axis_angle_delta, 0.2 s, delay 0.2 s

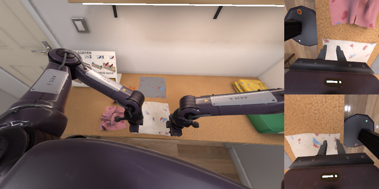R 340 -108 59, 7 1 -100, -98 -20 -7, 30. L 302 106 60, 7 1 -100, 98 20 7, 32. Base. Camera 126 18 665, 57 15 -81, 26 -97 0

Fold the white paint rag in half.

right position: -2.1 -0.4 -1.2; rotation: -0.19 0.98 0.01 0.7
left position: -2.7 -0.4 -1.2; rotation: -0.28 0.96 0.01 0.7
base: 0.0 0.0 0.0
